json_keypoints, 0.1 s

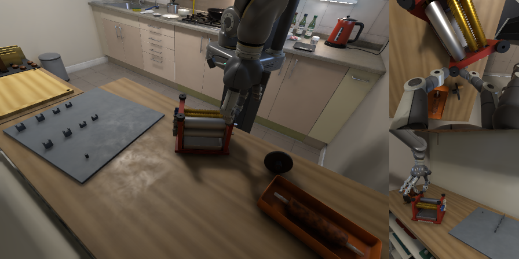R 385 378 163, 0 0 -100, -92 -40 0, 22, tips 0 -23 175, 30 127 155, 0 22 177, -30 126 156. Base. Camera 745 682 480, -45 -62 -65, -84 54 7
{"arm": {"points": [385.1, 377.9, 282.9, 404.7, 386.4, 162.9, 366.2, 369.8, 162.8], "thumb": [0.0, -23.3, 175.4], "index": [30.3, 126.9, 154.7], "middle": [0.0, 21.9, 177.4], "ring": [-30.3, 126.0, 155.8]}, "base": [0.0, 0.0, 0.000]}

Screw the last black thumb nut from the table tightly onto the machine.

{"arm": {"points": [384.8, 378.2, 282.9, 406.5, 387.8, 162.9, 363.4, 369.0, 162.8], "thumb": [0.0, -26.3, 174.4], "index": [30.3, 127.4, 155.1], "middle": [0.0, 24.9, 176.4], "ring": [-30.3, 126.5, 155.7]}}
